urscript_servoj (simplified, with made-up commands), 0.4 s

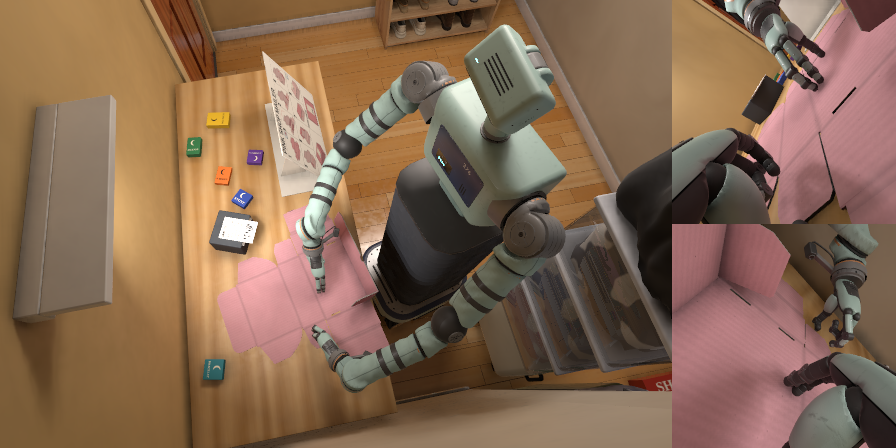R joints 39 18 -48 70 76 -59 -18, 464 0 13, 2 2 -100, 34 94 3, 81, tips 14 -9 102, 18 89 104, 4 90 105. L joints 40 22 -18 37 115 -72 -84, 550 186 9, 24 -27 -93, -19 93 -32, 28, tips 13 -11 91, 13 -68 91, 5 -36 62. Torso joints 389. Base. Camera 539 344 1300, -14 -35 -93, -90 43 -2
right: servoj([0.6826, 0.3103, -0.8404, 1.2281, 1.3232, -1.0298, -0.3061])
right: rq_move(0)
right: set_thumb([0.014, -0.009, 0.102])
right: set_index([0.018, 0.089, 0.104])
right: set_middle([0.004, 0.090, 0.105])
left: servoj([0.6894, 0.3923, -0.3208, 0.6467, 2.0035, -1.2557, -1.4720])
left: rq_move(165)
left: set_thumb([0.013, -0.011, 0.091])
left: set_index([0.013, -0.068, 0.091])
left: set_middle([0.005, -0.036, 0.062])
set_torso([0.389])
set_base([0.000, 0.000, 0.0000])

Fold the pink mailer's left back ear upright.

right: servoj([0.6891, 0.2939, -0.8486, 1.1779, 1.3276, -1.0309, -0.3268])
right: rq_move(32)
right: set_thumb([0.011, -0.005, 0.103])
right: set_middle([0.004, 0.077, 0.108])
left: servoj([0.6994, 0.3878, -0.3210, 0.6256, 1.9987, -1.2519, -1.4800])
left: rq_move(166)
left: set_middle([0.005, -0.036, 0.063])
set_base([0.000, 0.000, -0.0002])
